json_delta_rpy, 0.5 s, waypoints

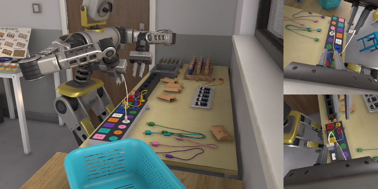R 305 -183 954, -16 59 -79, 97 25 -1, 22. L 339 -67 949, 16 -65 -74, -97 -24 0, 22. Base. Camera 982 -1195 1320, -45 82 -34, 88 48 0

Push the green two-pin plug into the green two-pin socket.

{"right": {"position": {"x": 12.0, "y": -50.3, "z": -101.3}, "rotation": {"roll": 20.8, "pitch": 4.9, "yaw": 0.1}, "grip": 0.00}, "left": {"position": {"x": 0.4, "y": 0.2, "z": -0.3}, "rotation": {"roll": 0.1, "pitch": 0.1, "yaw": 0.0}}, "base": {"forward": -0.1, "left": 0.1, "turn_left": 0.0}}
